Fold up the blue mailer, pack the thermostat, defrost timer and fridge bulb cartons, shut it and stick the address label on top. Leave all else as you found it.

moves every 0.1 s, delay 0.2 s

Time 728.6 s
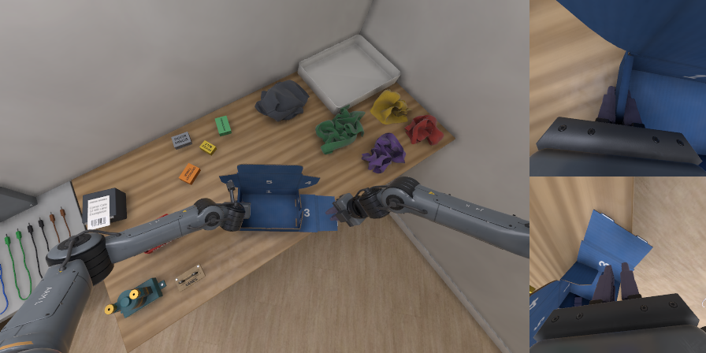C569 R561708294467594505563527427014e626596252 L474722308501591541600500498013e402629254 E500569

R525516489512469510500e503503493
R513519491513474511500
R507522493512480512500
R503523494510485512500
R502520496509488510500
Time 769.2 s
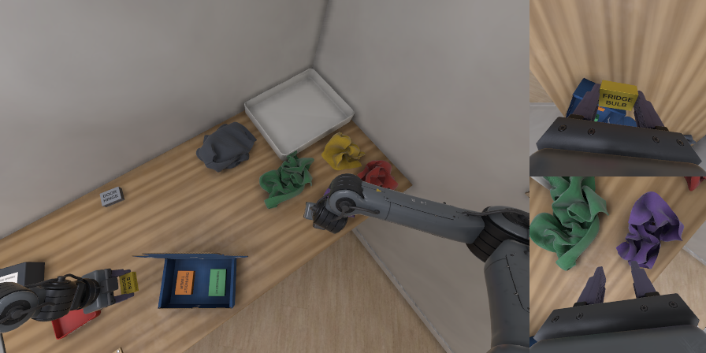C569 R542695295505596527598501479047e609608263 L399697237521598506473500596059e352564210 E500569

L560500503500515500500
L559500503500513500500
L554500504500509500500e512549515
L547501503500504500500
L535503502
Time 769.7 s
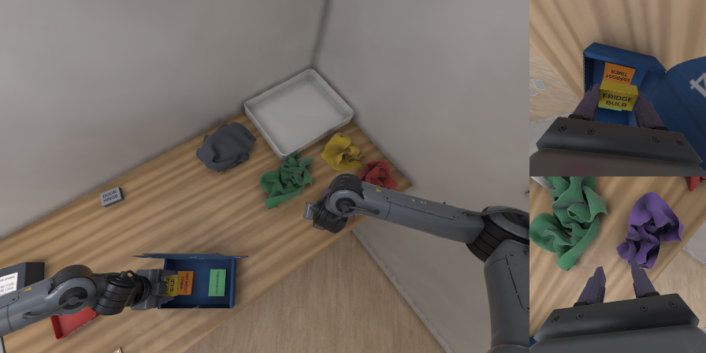C569 R542695295505596527598500479047e609608263 L431697238521598500499500600059e355589215 E500569

L524505500
L512503500
hold
hold
hold
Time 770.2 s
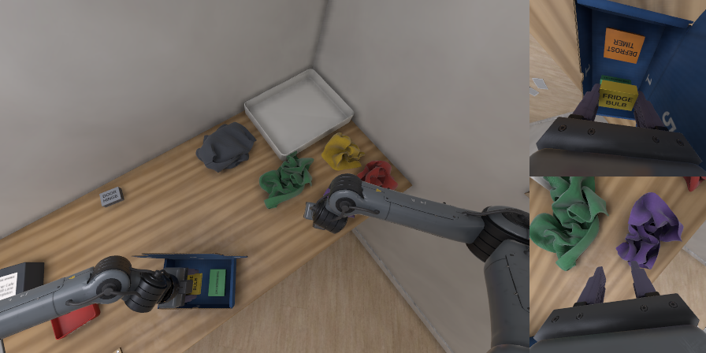C569 R542695295505596527598500479047e609608263 L443698239521598500500500600059e360601218 E500569

L500519500
L500537500
L500543500
L499541500
L500533500
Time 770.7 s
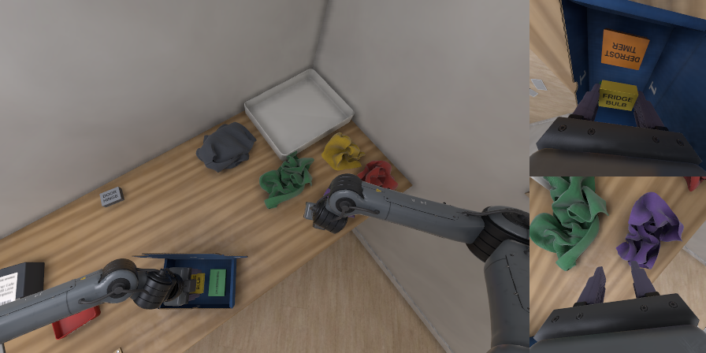C569 R542695295505596527598500479047e609608263 L443711239521598500500500600059e363607217 E500569

L500523500500500500510
L499511501
L499503500
hold
hold
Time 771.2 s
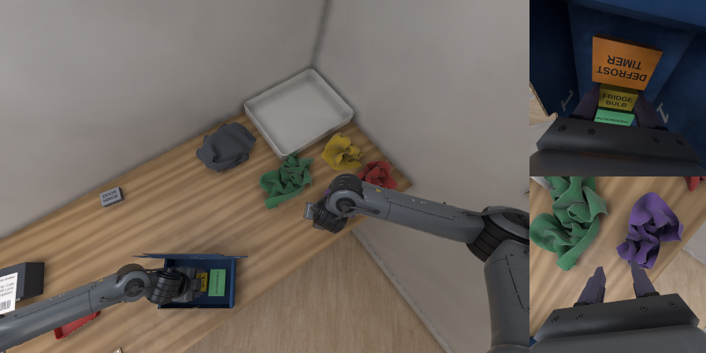C569 R542695295505596527598501479047e609608263 L443722239521598500500500600059e366613217 E500569

hold
hold
hold
L500479500
L500459500
L499450501
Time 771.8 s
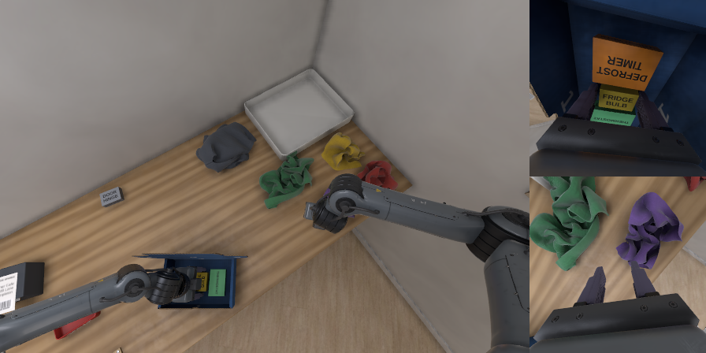C569 R542695295505596527598500479047e609608263 L443719238521598500500500600069e365611217 E500569

L500450500
L500458500
L500470500
L500485500
L500495500
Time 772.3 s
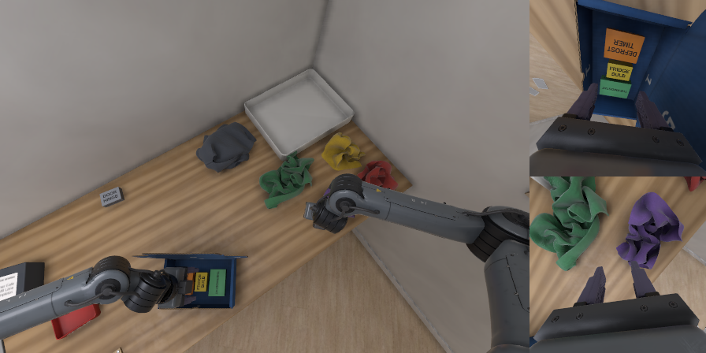C569 R542695295505596527598501479047e609608263 L442695239521598500500500600069e359600218 E500569

hold
hold
hold
B496503500
B489507500
B480512500
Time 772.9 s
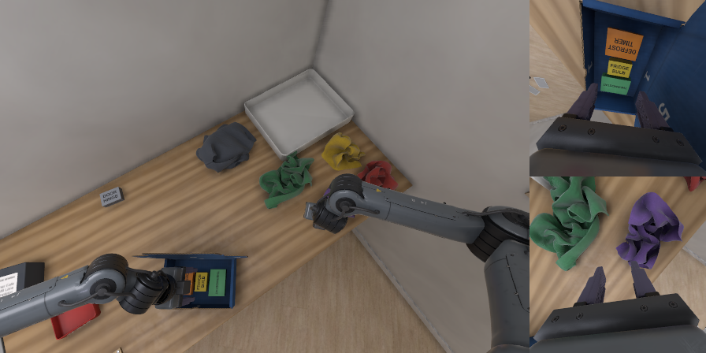C569 R542695295505596527598501479047e609608263 L442694239521598500500500600069e359599218 E500569

B472517500
B465521500
B459525500
B454529500
B450531499
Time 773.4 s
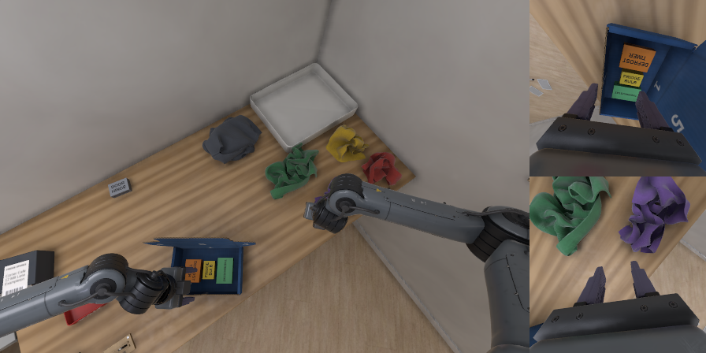C569 R542695295505596527598501479047e607608260 L443694239521598500500500600069e357599216 E500569

B446533499
B444535500
B442536500
B442535500
B444534500
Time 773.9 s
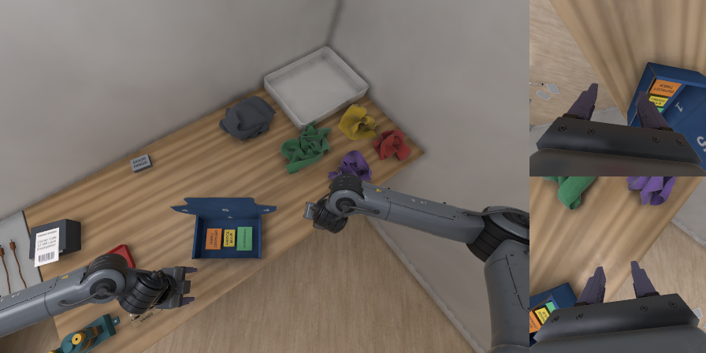C569 R542695295505596527598501479047e607608260 L442694238521598500500500600069e357599215 E500569

B446533500
L500500501 B450531499
B454529499
B460525500
B466521500
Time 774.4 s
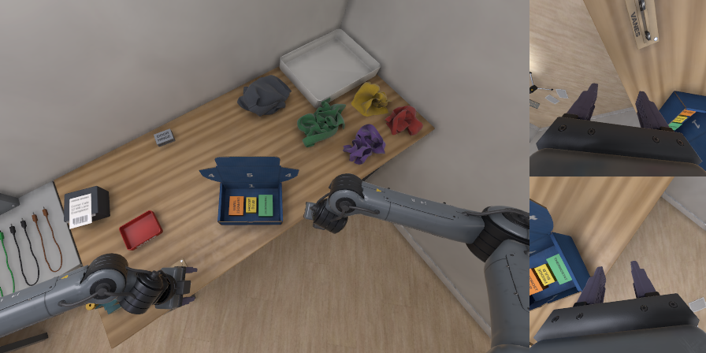C569 R542695295505596527598501479047e607608261 L442694238521598500500500600069e357599216 E500569

B473517500
B480512500
B488507500
hold
hold
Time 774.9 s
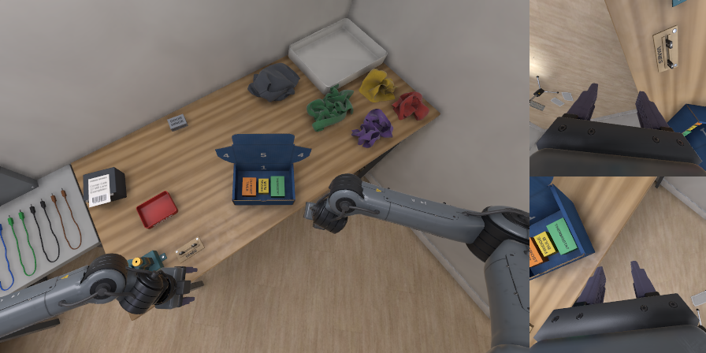C569 R542695295505596527598501479047e609608263 L442694238521598500500500600069e359599218 E500569

hold
hold
hold
hold
R500499500 L500499500
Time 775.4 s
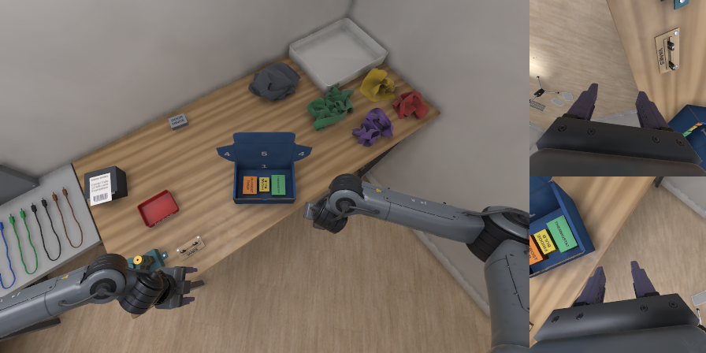C569 R542695295505596527598501479047e609608263 L443694239521598500500500600069e359599218 E500569

R500494500e500494500 L500494500e500494500
R500486500e500486500 L500486500e500486500
R500479501e500480500 L500479500e500480500
R500477500e500478501 L500477500e500478500
R500478500e500478501 L500478500e500478500
R500483500e500481499 L500483500e501481500
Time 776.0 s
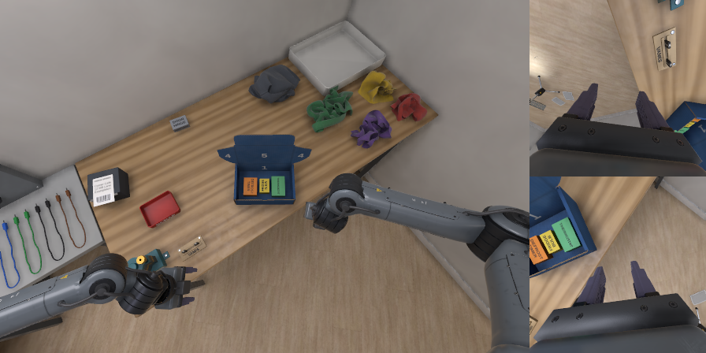C569 R542694295505596527598501479047e609607263 L443693238521598500500500600069e359598218 E500569

R500491500e500489499 L500491500e501488500
hold
hold
hold
hold
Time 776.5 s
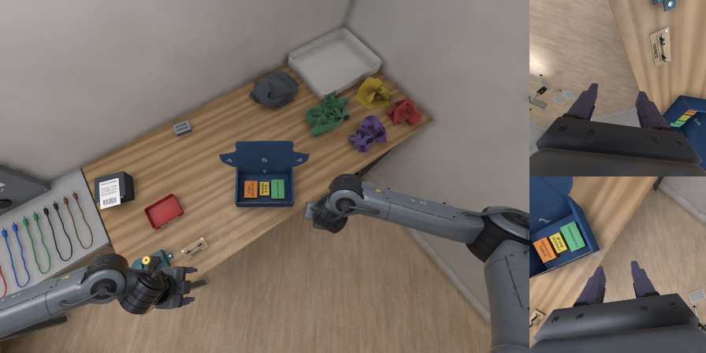C569 R542695295505596527598500479047e609608263 L443694238521598500500500600069e359599218 E500569

R499487510498509502497e496493509 L501497519500500499491
R499477521496518505494e492481519 L503494539500500498479
R498477534496525506500e490472525 L504492556501500498500
R498485538494529507491e487470526 L504492560500500497467
R498490539494530508500e486472523 L504492563500500496500
